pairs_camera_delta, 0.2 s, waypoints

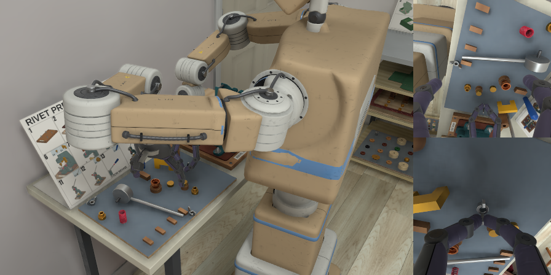R -70 93 1288, -9 93 36, 91 23 -35, 0, tips 0 -7 145, 0 7 146. L -125 105 1072, 5 72 69, -96 -16 24, 110, tips 0 63 147, 0 -63 147. Base. Camera 853, 0 -83 -56

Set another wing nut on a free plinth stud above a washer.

R: position x=-16 y=-46 z=+13 rotation rx=-0.3 ry=-6.0 rz=-7.2 thumb thumb_x=+0 thumb_y=+14 thumb_z=-8 index index_x=+0 index_y=-22 index_z=-13 | L: position x=+0 y=+0 z=+0 grip=-14 thumb thumb_x=+0 thumb_y=-6 thumb_z=+0 index index_x=+0 index_y=+10 index_z=-1 | base forward=+0 left=+0 turn_left=+0.0
